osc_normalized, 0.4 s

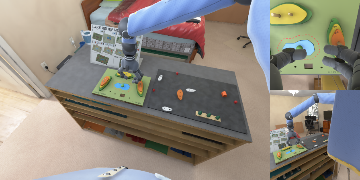R 704 162 89, 0 1 -100, -17 -99 -1, 35, tips 0 -30 159, 15 28 160, -15 28 160. Base. Camera 132 14 718, 61 12 -78, 20 -98 0

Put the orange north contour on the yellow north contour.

[0.015, -0.611, -0.001, -0.009, -0.002, 0.043, 0.53, 0.000, 0.000, 0.000, 0.000, 0.000, 0.000, 0.000, 0.000, 0.000, 0.000, 0.000, 0.000]
